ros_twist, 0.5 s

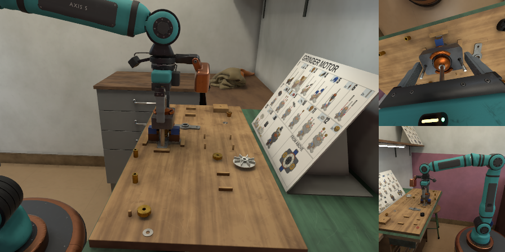R 566 181 116, -1 0 -100, -21 98 0, 105. Camera 807 -484 357, -22 90 -38, 97 25 2

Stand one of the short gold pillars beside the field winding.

twist: {linear: {x: 0.000, y: 0.000, z: 0.024}, angular: {x: 0.00, y: 0.00, z: 0.00}}
gripper: {position: 0.103}
